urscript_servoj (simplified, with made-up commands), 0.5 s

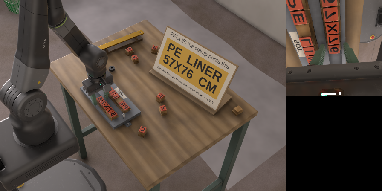R joints -10 30 127 0 23 101, 334 -17 32, -1 0 -100, -100 0 1, 44. Torso joints 429. Base. Camera -72 -870 1114, 39 53 -75, 81 -59 0
servoj([-0.1817, 0.5253, 2.2146, -0.0086, 0.4077, 1.7622])
rq_move(153)
set_torso([0.429])
set_base([0.000, 0.000, 0.0000])

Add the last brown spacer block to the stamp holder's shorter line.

servoj([-0.1749, 0.3731, 2.1844, 0.0047, 0.5829, 1.7438])
set_base([0.000, 0.000, 0.0003])
